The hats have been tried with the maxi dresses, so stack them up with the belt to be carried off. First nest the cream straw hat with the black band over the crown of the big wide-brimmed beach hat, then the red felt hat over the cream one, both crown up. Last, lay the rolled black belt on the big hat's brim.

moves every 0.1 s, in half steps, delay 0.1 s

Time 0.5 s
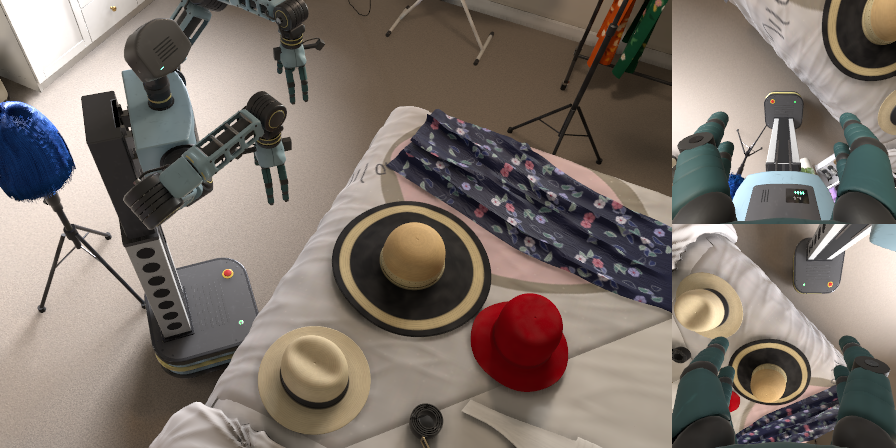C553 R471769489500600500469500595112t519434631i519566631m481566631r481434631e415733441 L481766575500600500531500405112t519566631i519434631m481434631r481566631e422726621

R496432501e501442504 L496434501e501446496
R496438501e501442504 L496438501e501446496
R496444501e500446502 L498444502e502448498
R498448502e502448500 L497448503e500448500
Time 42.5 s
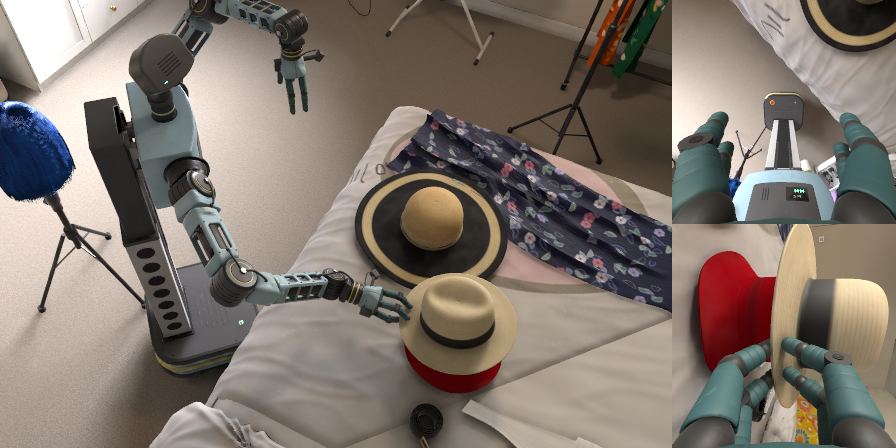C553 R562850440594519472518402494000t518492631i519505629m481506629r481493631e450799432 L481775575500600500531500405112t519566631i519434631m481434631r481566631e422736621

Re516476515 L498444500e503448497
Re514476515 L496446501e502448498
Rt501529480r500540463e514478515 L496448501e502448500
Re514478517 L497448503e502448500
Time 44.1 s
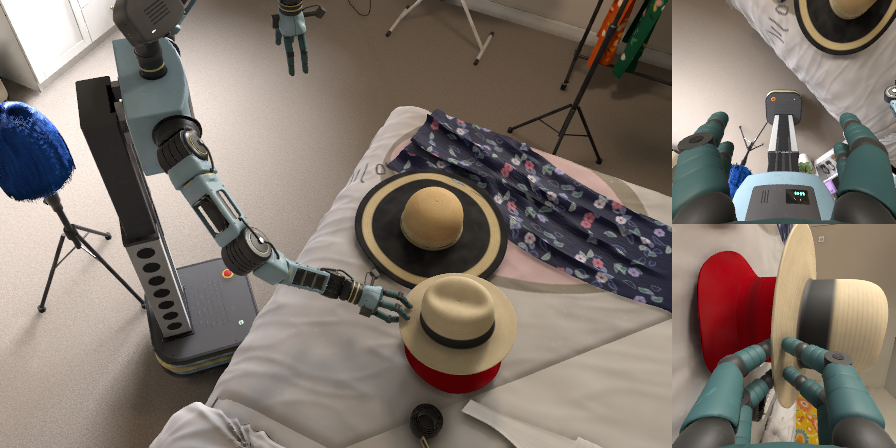C553 R562850440594518472518402494000t519493631i519505629m481506629r481493631e458785445 L481741575500600500531500405112t519566631i519434631m481434631r481566631e422701621

Ri500468477m500467477e507492521 L497470503e502472498
Re506492519 L497472503e502474498
Re506494519 L496476501e503478497
L496478501e503482497
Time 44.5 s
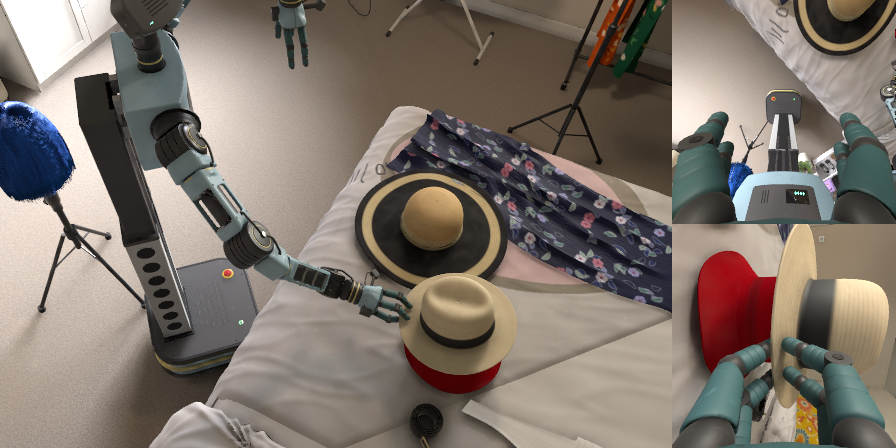C553 R562850440594519472518402494000t519493631i519505629m481506629r481493631e459783448 L481736575500600500531500405112t519566631i519434631m481434631r481566631e422696621

R498496500500500502500 L496482501e503484497
Ri500468478r500541461 L496484501e502488498
L496488501e502490498
L496492501
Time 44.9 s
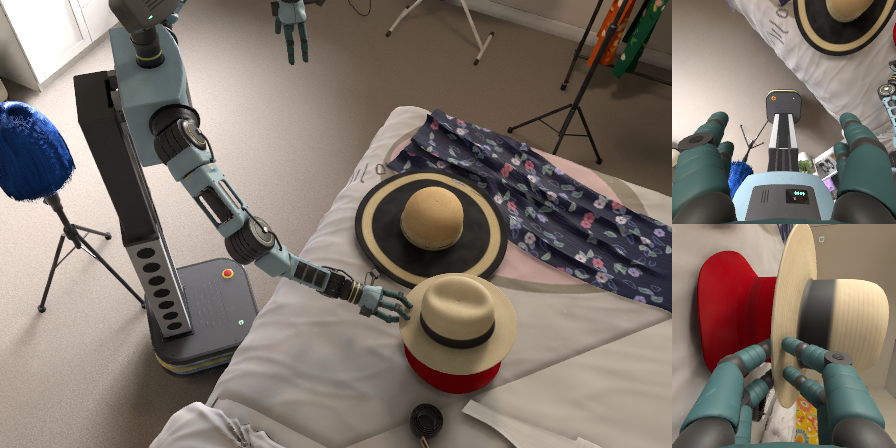C553 R562850440594519472518402494000t519493631i519505629m481506629r481493631e459782451 L481733575500600500531500405112t519566631i519434631m481434631r481566631e422693621

L497494503
hold
hold
hold
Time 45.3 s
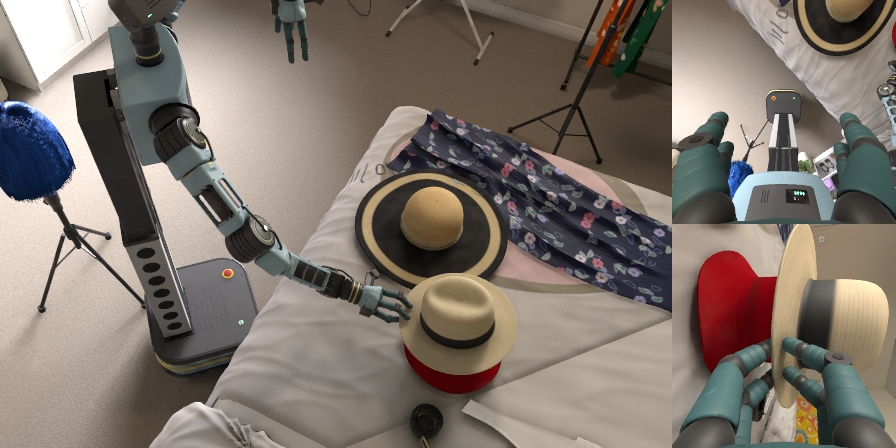C553 R562850440594519472518402494000t519493631i519505629m481506629r481493631e460782452 L481732575500600500531500405112t519566631i519434631m481434631r481566631e422692621

R476498503
R454498506500502502500
R432498509
R425498511t500529479i500468478m500468478r500541460
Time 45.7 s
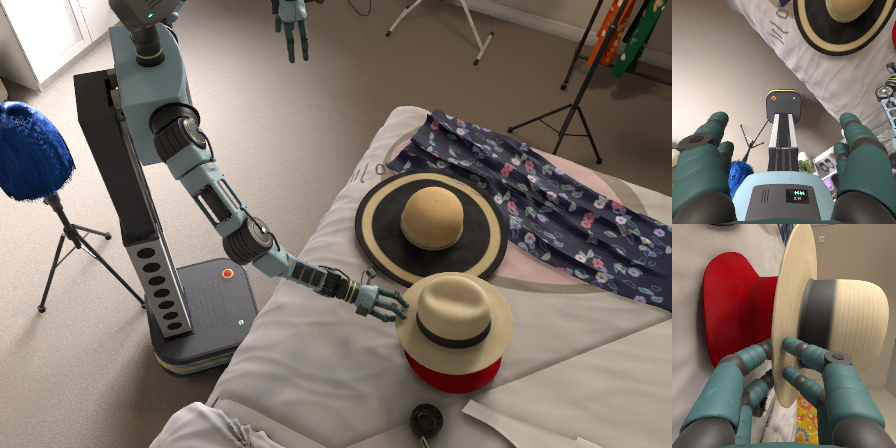C553 R558850441594519472518402494000t519493631i519505629m481506629r481493631e458781449 L481732575500600500531500405112t519566631i519434631m481434631r481566631e422692621

R421498512498502502500
R421498512498504502500
R421498512
R421498512
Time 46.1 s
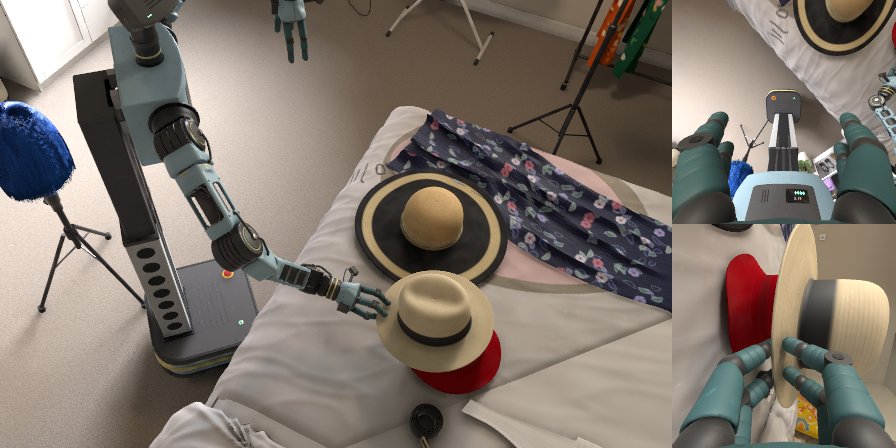C553 R545850443594519471518402494000t518493631i519505629m481506629r481493631e453777442 L481732574500600500531500405112t519566631i519434631m481434631r481566631e422692621

R421498512
R419500512500504502500
R419500512
R419498512i500468479r500541459
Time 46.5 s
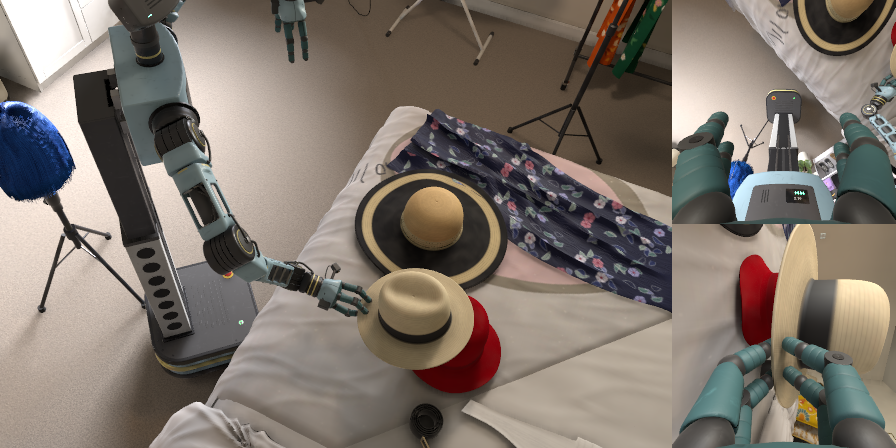C553 R532850444593520469519402493000t518493631i519505629m481506629r481493631e449774438 L481732575500600500531500405112t519566631i519434631m481434631r481566631e422692621

R420498510
R421498512498504502500
R421498512
R421498512
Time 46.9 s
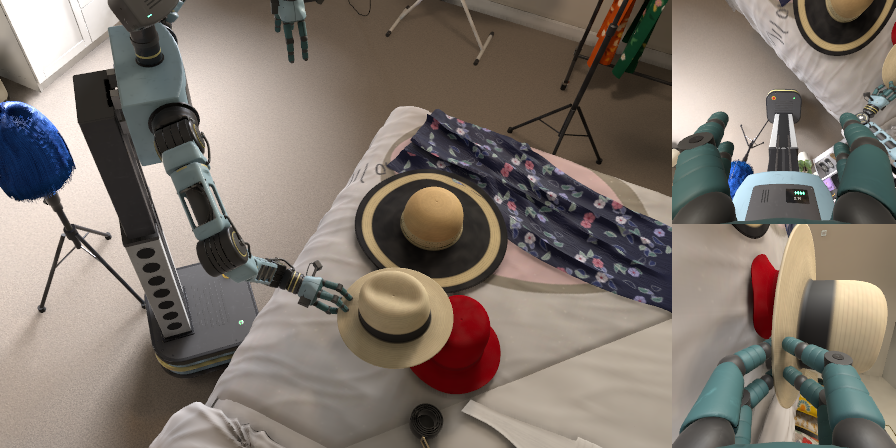C553 R519850446593520468519402493000t518493631i519506629m481506630r481493631e446772435 L481732575500600500531500405112t519566631i519434631m481434631r481566631e422692621

R421498512500502500500e493496495
R421498512500502500500
R423498513500502498500
R423498513500502500500
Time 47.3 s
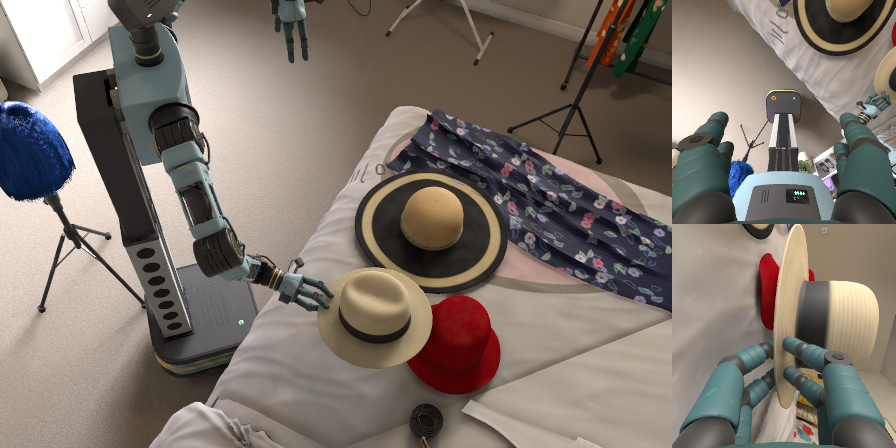C553 R506850448592520467519402493000t518493630i519506630m481506630r481494631e444770434 L481732575500600500531500405112t519566631i519434631m481434631r481566631e422692621

R423498513500504500500
R423498511t500526482i500464474m500464474r500538462
R423498511
R423498511500502500500
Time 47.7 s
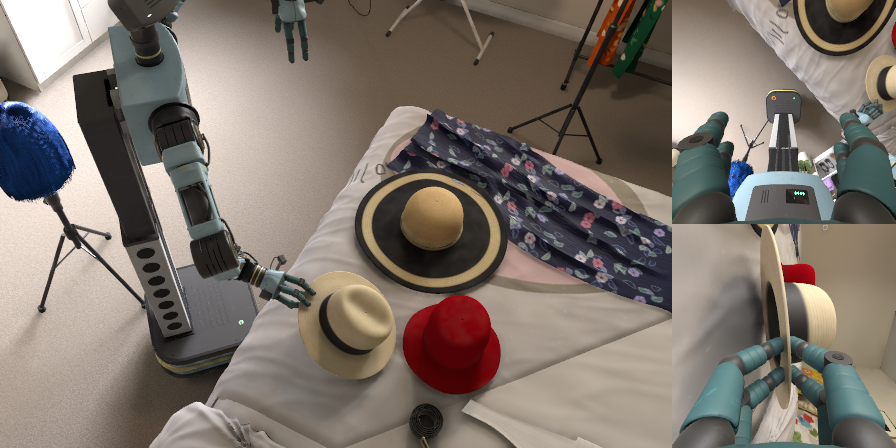C553 R493850450592521465519402493000t518496629i519508631m481508631r481496629e442771433 L481732575500600500531500405112t519566631i519434631m481434631r481566631e422692621

R421498512
R421498514500504500500
R423498513
R423500513i500463473m500463473r500537463
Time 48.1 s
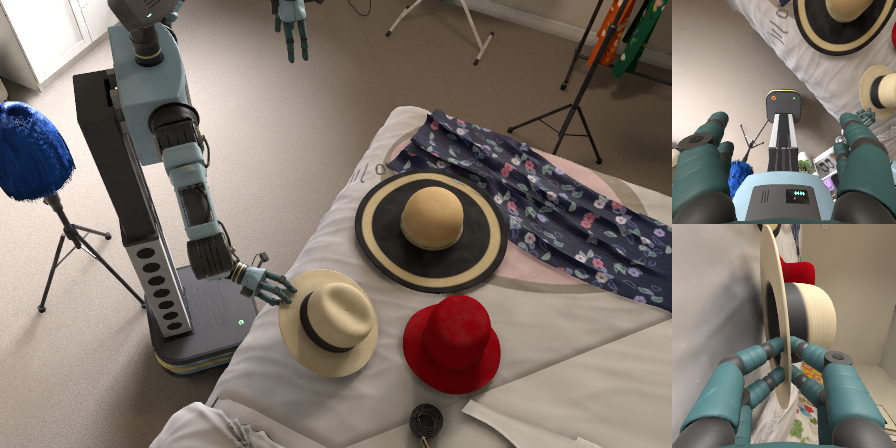C553 R480850451591521464520402492000t518496629i519508631m481508631r481496629e440773433 L481732575500600500531500405112t519566631i519434631m481434631r481566631e422692621

R423500511498502500500
R425498513
R435498511500502500500
R446498508500502500500e476514501
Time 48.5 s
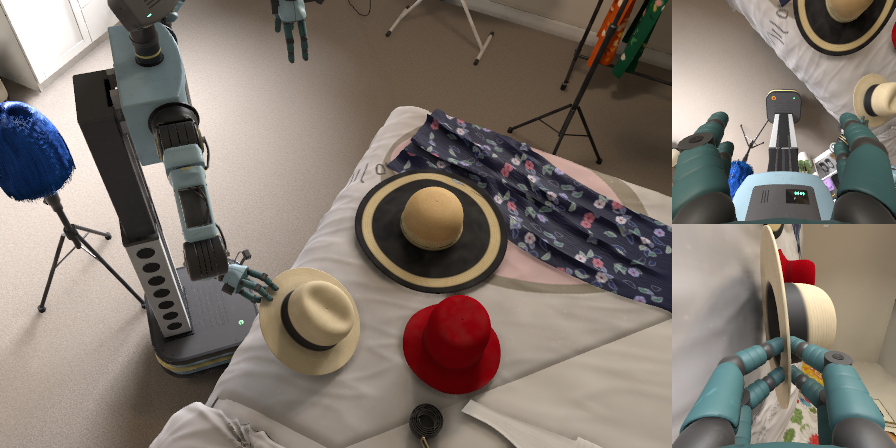C553 R467850453591521463520402493000t518496629i519508631m481508631r481496629e436776434 L481732575500600500531500405112t519566631i519434631m481434631r481566631e422692621

R466500506
hold
hold
Rt500525483i500463472m500462472r500537464
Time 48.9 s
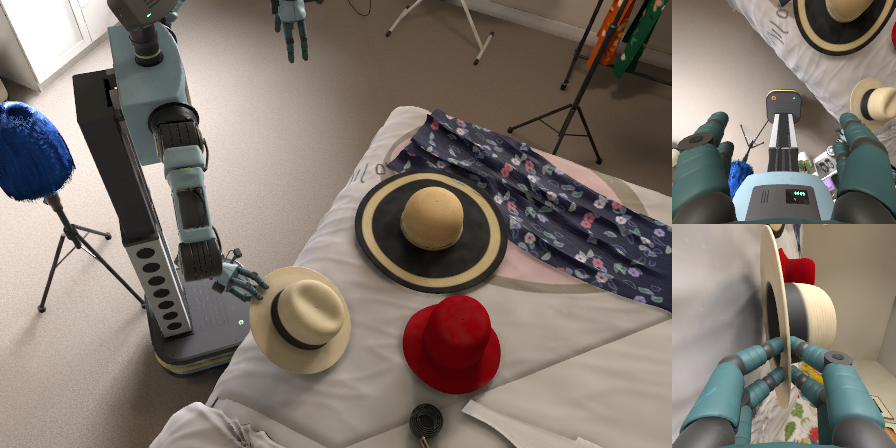C553 R462850454590521463520402492000t518496629i519508631m481508631r481496629e433778434 L481732575500600500531500405112t519566631i519434631m481434631r481566631e422692621

hold
R500494500500500498500
R509470496496500491500e496488493
R521444493492498481500e493476485
R533420491490498472500e489468480
R543410490487496468500t500525484i500462471m500462471r500537466e489464480
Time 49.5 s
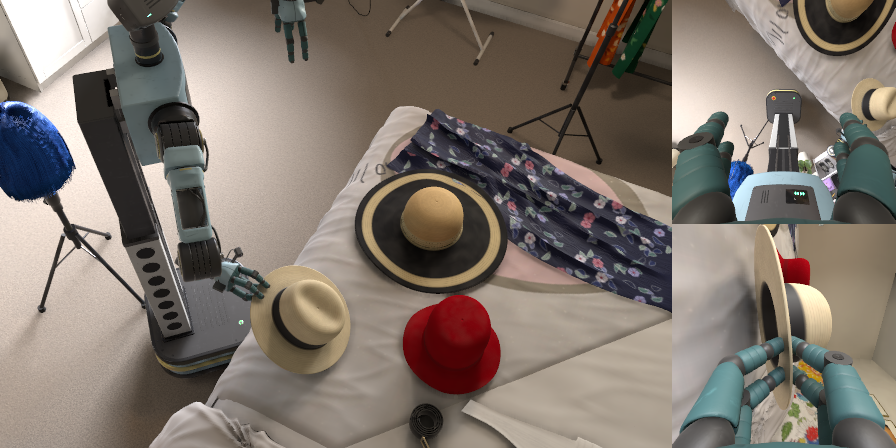C553 R464846453591517462516401494000t518496629i519508631m481508631r481496628e433776433 L481732575500600500531500405112t519566631i519434631m481434631r481566631e422692621

R556410492486496466500e498466484
R569416497487496468500i500461469m500460469r500535467
R590430506490496472500
R608444515490496476500
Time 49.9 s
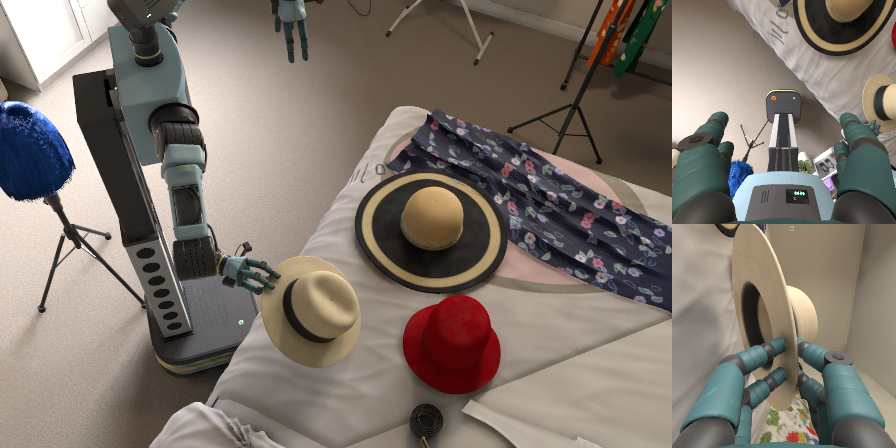C553 R473831452593498464498400501000t518496628i519508632m481509632r481497628e432770430 L481732575500600500531500405112t519566631i519434631m481434631r481566631e422692621

R621456520491496477500t500523485r500535468
R626464523491496479500
R628468522494496481500
R627472518494496483500
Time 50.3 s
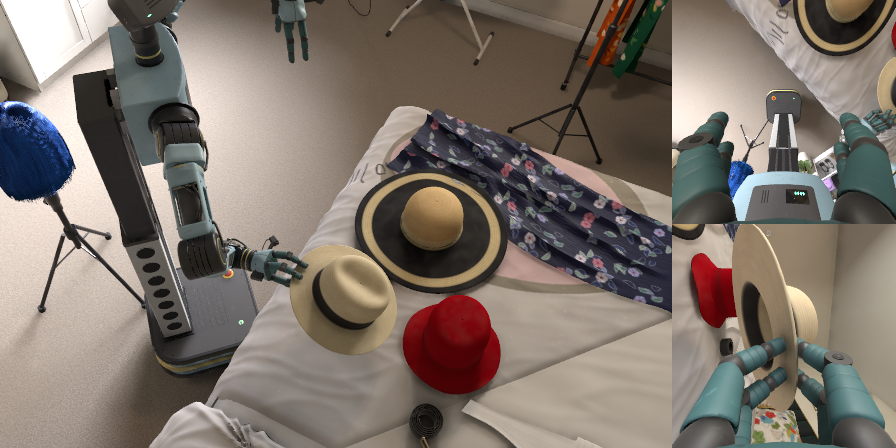C553 R493823455593484466485401506000t518496628i519508632m481509632r481497628e437769430 L481732575500600500531500405112t519566631i519434631m481434631r481566631e422692621

R629476508495496485500t501523486i500460468m500460468r500535469
R628482496495498489500
R629490483
R629496471
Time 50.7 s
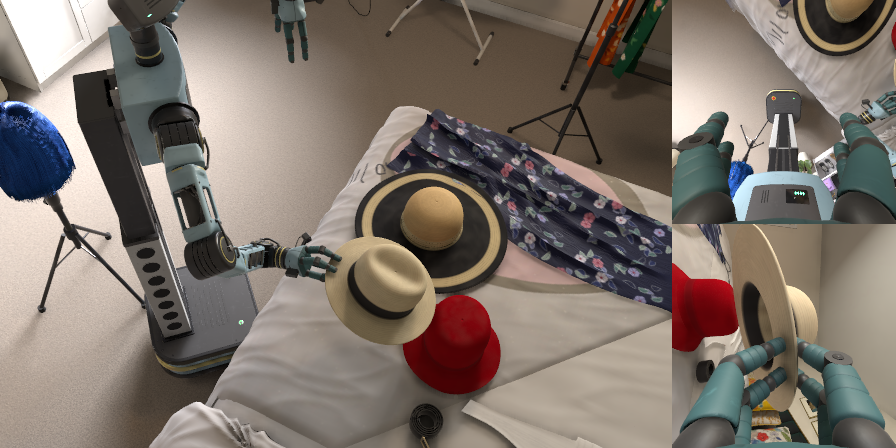C553 R515818456591474468475404509000t519496629i519508632m481509632r481497628e440773433 L481732575500600500531500405112t519566631i519434631m481434631r481566631e422692621

R627500461500498500500
R626502457t500523486i500460467m500460467r500534470
R623504456
R623506456
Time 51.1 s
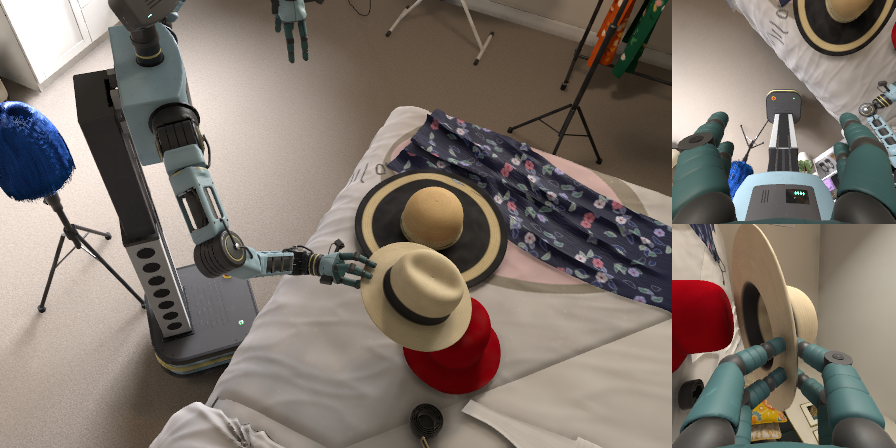C553 R538818451591472469474404510000t519496629i519508631m481509632r481497628e445778438 L481732575500600500531500405112t519566631i519434631m481434631r481566631e422692621

R617508457
R608512459
R582526471503500505500i500460466r500534471
R553542482504500509500
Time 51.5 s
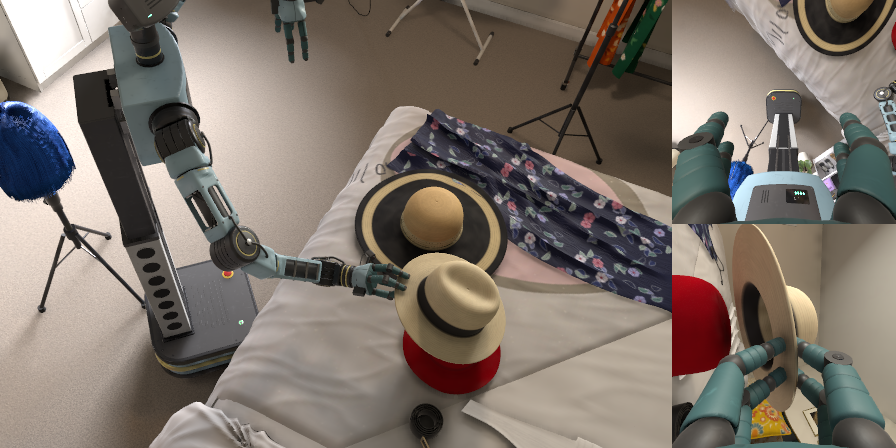C553 R558819443591472469473404510000t518496629i519508631m481509632r481497628e452784447 L481732575500600500531500405112t519566631i519434631m481434631r481566631e422692621

R525558492505500513500
R506564499505500513500
R498566500505500515500t500522487m500459466r500534473
R495564503505500515500
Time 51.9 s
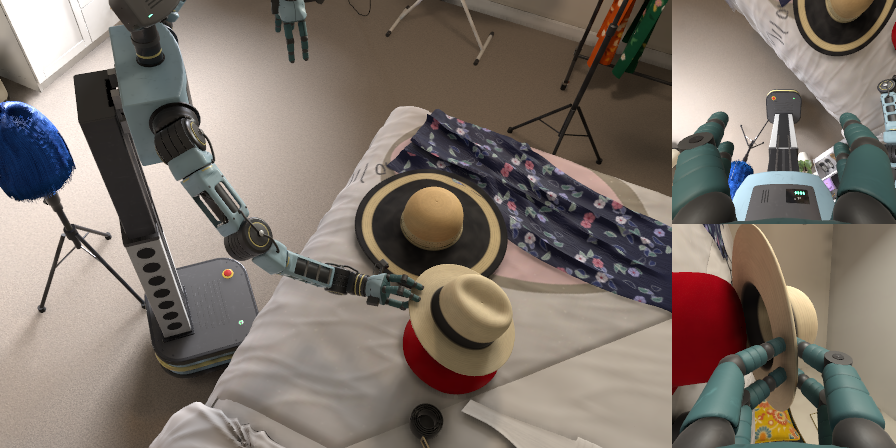C553 R566828440592478468479403508000t518496629i519508631m481509632r481497628e458789457 L481732575500600500531500405112t519566631i519434631m481434631r481566631e422692621

R497556503506500519500
R497552503507500523500
R496548501510502524500
R496546501510502524500
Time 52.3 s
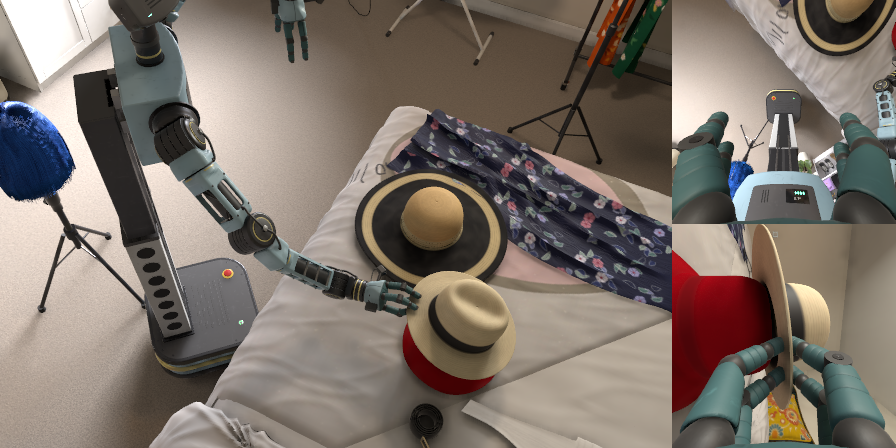C553 R566839440594488468489401504000t518495629i519508631m481508631r481496629e459792462 L481732575500600500531500405112t519566631i519434631m481434631r481566631e422692621

R496544501510500524500t500524485m500461467r500535470
R497540503507500523500
R498528502506500517500
Ri500463469m500463469r500537468
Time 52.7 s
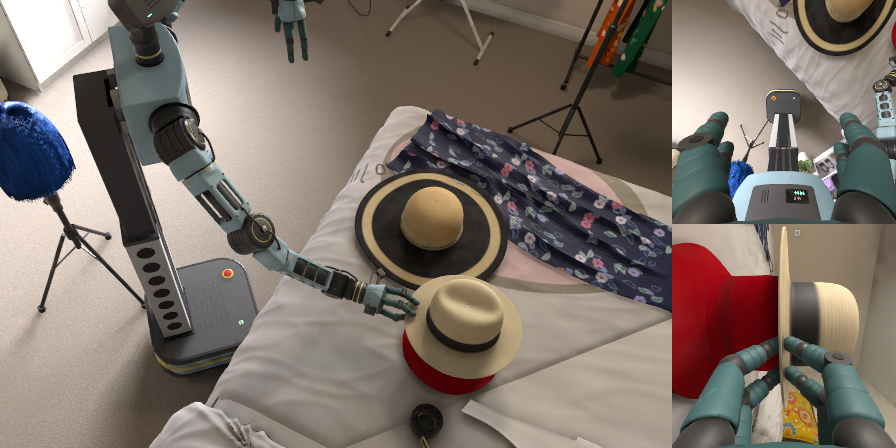C553 R566847440594503467503400499000t518494630i519506630m481507630r481494630e459792462 L481732575500600500531500405112t519566631i519434631m481434631r481566631e422692621

Ri500463470m500464471r500538468
hold
hold
R490500500504500507500
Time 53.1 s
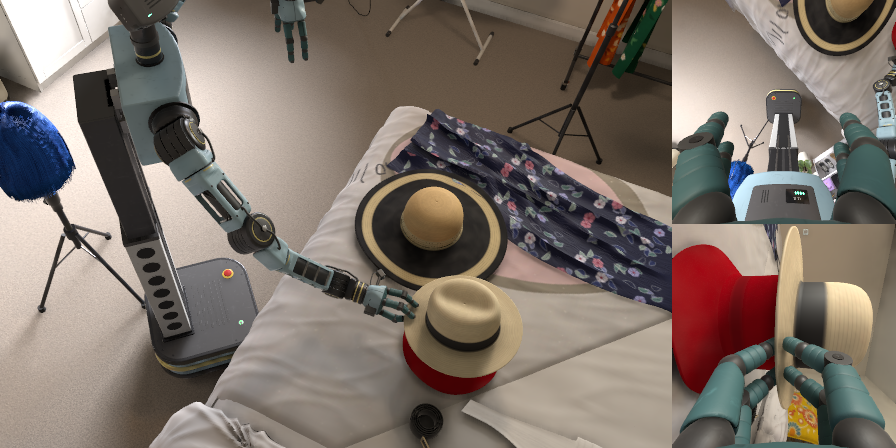C553 R566849440594507467507400498000t518493631i519506630m481506630r481493630e459792463 L481732575500600500531500405112t519566631i519434631m481434631r481566631e422692621

R484498502505500513500
R474498504505500515500e477478446
R468496505505498513500t500527483i500464471r500539467
R462498504505498511500
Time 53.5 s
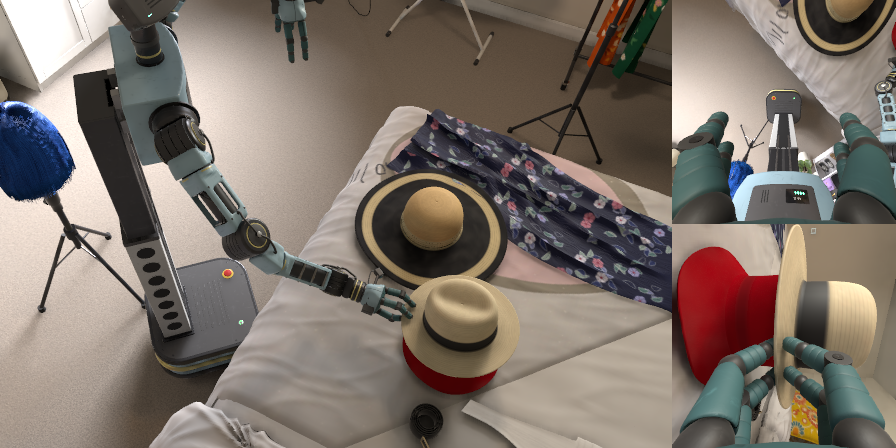C553 R563849441594513467512401496000t518493631i519506630m481506630r481493631e456790457 L481732575500600500531500405112t519566631i519434631m481434631r481566631e422692621

R458498505502500510500
R454498506502502508500
R450496507501502506500
R444498508501502506500
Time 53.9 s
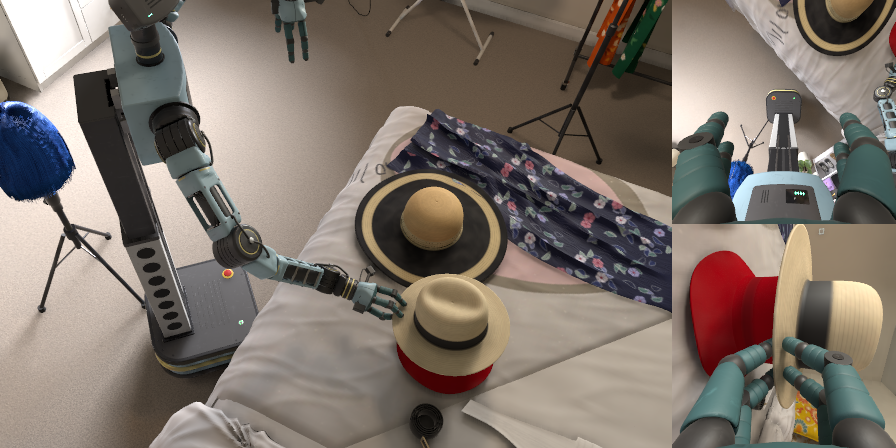C553 R557849442593518468517402494000t518493631i519506629m481506630r481493631e452786449 L481732575500600500531500405112t519566631i519434631m481434631r481566631e422691621

R438498508
R432498509501502504500m500465473r500540466
R430498510503502503500
R431498511503502503500
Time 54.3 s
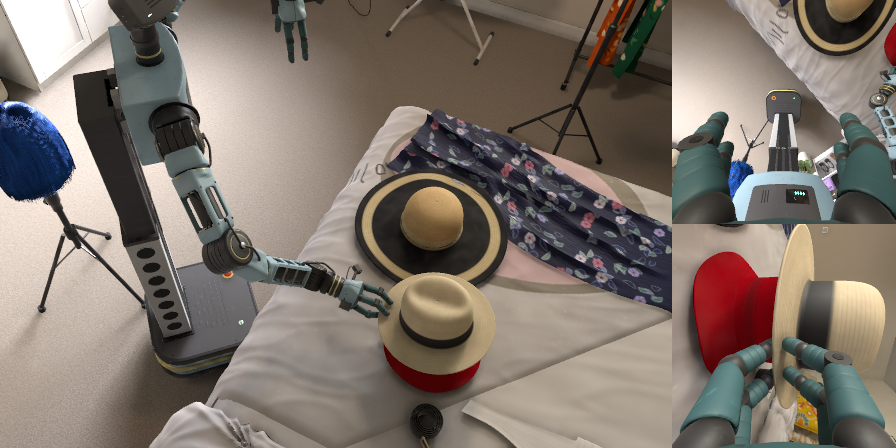C553 R547849443592520467519402494000t518493631i519506629m481506629r481493631e447783443 L481732575500600500531500405112t519566631i519434631m481434631r481566631e422691621

R431500511501502504500
R429500512501502504500
R429500512501504504500
R428498510501504504500t501527482i500465472r500540465
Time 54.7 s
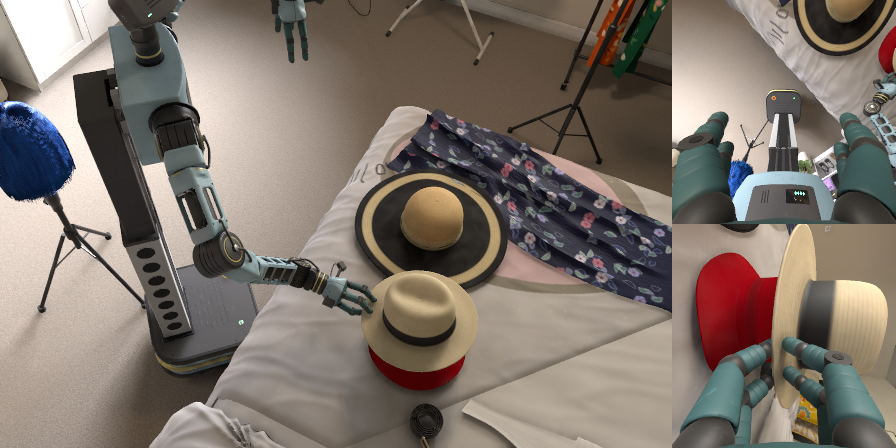C553 R536849444592522467521403493000t518493631i519505629m481506629r481493631e443779438 L481732575500600500531500405112t519566631i519434631m481434631r481566631e422691621

R430500510501504504500
R430500510501502504500
R430500510503502503500
R429500512503502503500
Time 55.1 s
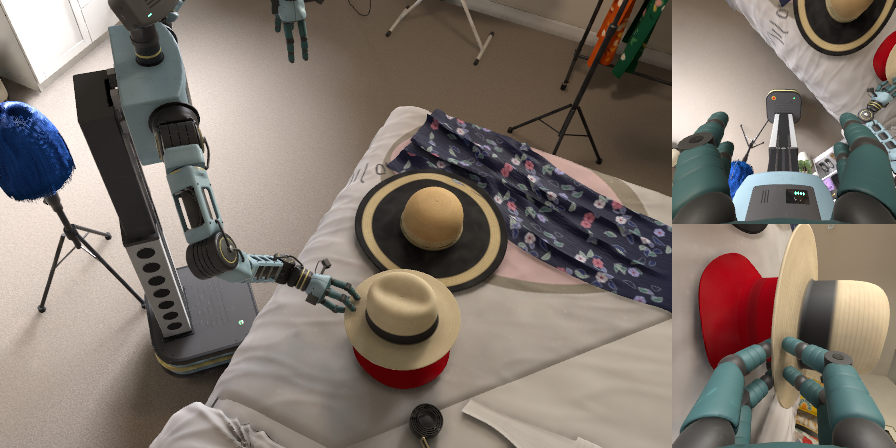C553 R524849446591524466523403492000t519493631i519505629m481506629r481493631e440775435 L481732575500600500531500405112t519566631i519434631m481434631r481566631e422691621

R429500512501502504500
R429500512501504504500t500528482i500466474m500465474
R429498512501504504500e496484491
R426500510e498486492
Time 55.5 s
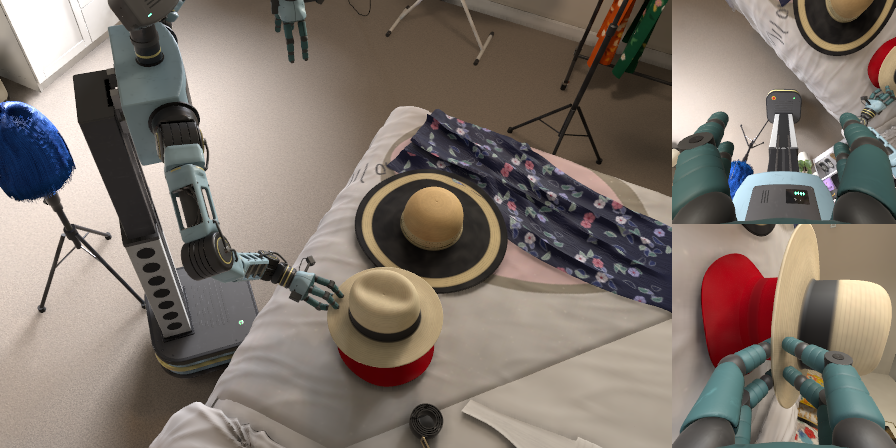C553 R513849448590526465524403491000t519493631i519505629m481506629r481493631e438772432 L481732575500600500531500405112t519566631i519434631m481434631r481566631e422692621

R426500510503502503500e496488493
R426500510503502505500
R426500510
R426500510
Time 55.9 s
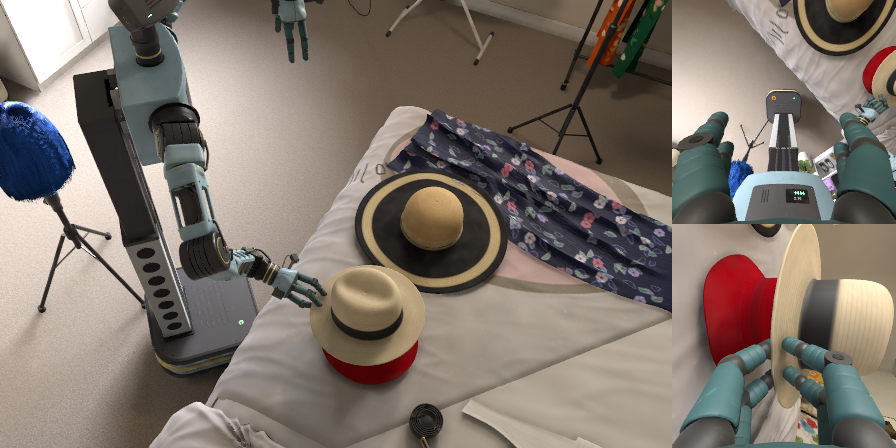C553 R501849449589528465526404490000t518493631i519505629m481506630r481493631e437770431 L481732575500600500531500405112t519566631i519434631m481434631r481566631e422692621

R426500510501504504500
R427500512
R427500512501504506500
R426500510t500528481m500466475r500540464
